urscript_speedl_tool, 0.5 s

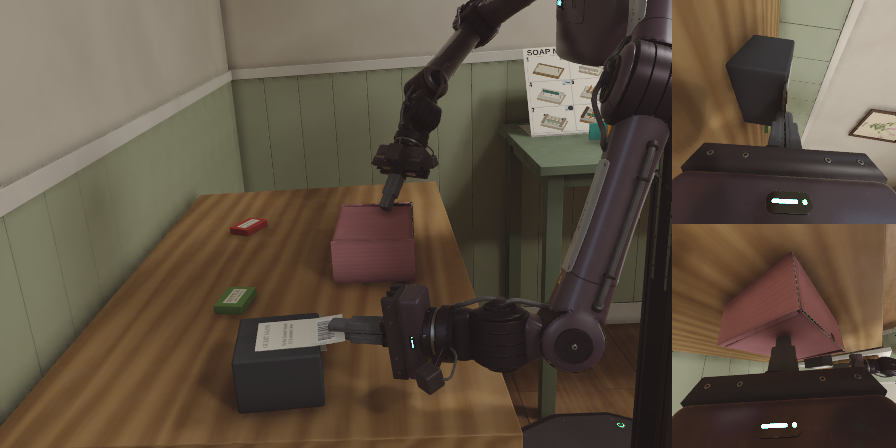R 72 390 1262, -42 74 -53, 78 0 -62, 0. L -25 405 775, -92 9 39, -10 -100 -1, 0. Base. Camera 483, -2 32 95, 100 7 0

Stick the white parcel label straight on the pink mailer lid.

speedl(in_tool([-0.001, 0.001, 0.001, 0.00, 0.00, 0.00]), a=5) # right
rq_move(255) # right
speedl(in_tool([-0.065, 0.124, -0.015, 0.00, -0.02, 0.01]), a=5) # left
rq_move(255) # left
set_base([0.000, 0.000, -0.002])
